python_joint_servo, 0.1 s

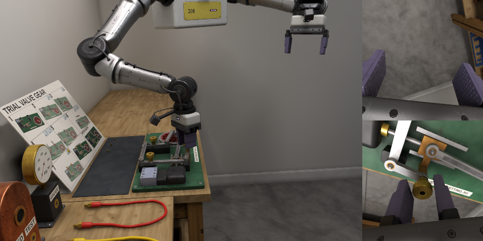R joints 19 53 -47 98 51 -75 -51, 407 -360 84, 0 1 -100, -100 7 0, 31. L joints 71 15 -72 82 -107 91 -7, 573 6 344, 2 -15 -99, -94 -35 3, 94. Torso joints 746. Base. Camera 1132 -890 450, -78 55 -31, 59 80 -6
right.servo_j([0.327, 0.920, -0.827, 1.712, 0.887, -1.307, -0.897])
right.gripper.move(0.031)
left.servo_j([1.241, 0.266, -1.262, 1.433, -1.872, 1.588, -0.116])
left.gripper.move(0.094)
torso.move(0.746)
base.move(0.000, 0.000, 0.000)

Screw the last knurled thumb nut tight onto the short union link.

right.servo_j([0.391, 0.955, -0.932, 1.714, 0.916, -1.257, -1.393])
